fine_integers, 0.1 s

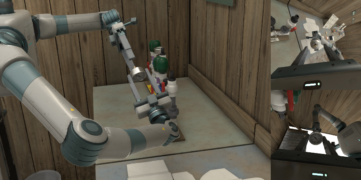R 526 -142 316, -21 80 56, -97 -10 -22, 60. L 510 -92 353, 20 -79 -58, -10 -60 79, 72. Base. Camera 375 -1248 682, 11 93 -36, 99 -14 -6
52593,-14217,31562,-9280,5409,14231,5994,51030,-9224,35297,21989,-28,2834,7194,0,0,0

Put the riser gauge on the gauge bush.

54475,-12651,31435,-12293,5176,11400,4995,50325,-6469,37294,21983,-31,2845,7194,3,3,-1
